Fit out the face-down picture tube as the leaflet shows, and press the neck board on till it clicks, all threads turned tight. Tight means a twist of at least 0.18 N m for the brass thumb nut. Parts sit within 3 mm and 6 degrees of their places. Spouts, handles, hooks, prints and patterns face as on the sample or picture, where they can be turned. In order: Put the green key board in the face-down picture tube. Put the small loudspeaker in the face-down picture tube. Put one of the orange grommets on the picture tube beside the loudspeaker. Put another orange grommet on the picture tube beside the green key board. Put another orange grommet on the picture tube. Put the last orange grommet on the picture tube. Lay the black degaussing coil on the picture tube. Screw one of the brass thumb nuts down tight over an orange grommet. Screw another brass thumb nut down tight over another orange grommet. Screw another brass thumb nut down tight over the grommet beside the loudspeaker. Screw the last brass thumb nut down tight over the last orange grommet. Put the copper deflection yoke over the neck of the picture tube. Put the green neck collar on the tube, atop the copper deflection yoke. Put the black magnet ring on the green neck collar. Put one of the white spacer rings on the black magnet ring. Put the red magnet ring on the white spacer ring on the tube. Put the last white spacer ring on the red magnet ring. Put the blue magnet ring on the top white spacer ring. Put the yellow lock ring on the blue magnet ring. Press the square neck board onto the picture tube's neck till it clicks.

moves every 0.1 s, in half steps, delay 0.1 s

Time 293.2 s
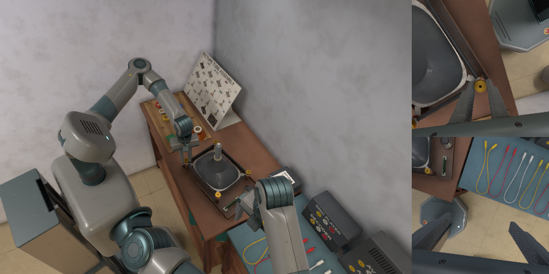C549 R539693318500600500563500423128e546665244 L477764437501600500402501482026e423672497

L500498497499638502500e505492496
L498498499499638502500
L498498499502638501500
L498498499502638501500e508494496
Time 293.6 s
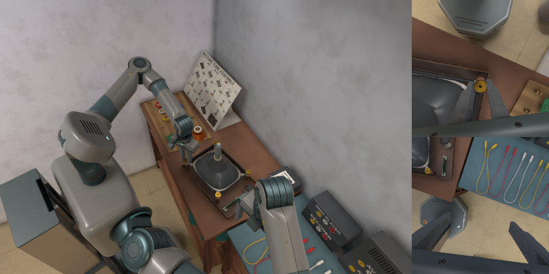C549 R539693318500600500563500423128e546665244 L478764437500600500420501561026e423671497

L498498499502638501500
L498498499502636501500
L498498499500632500500e505492496
L498498499500618500500
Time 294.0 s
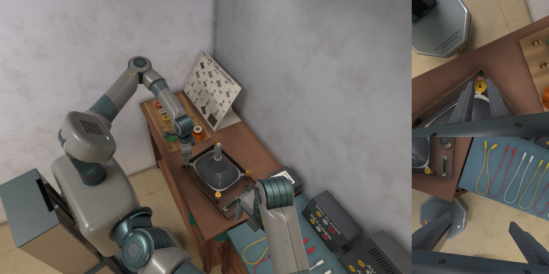C549 R539693318500600500563500423128e545665244 L478765437500600500491500600026e424670497

L498498499500582500500
hold
hold
hold
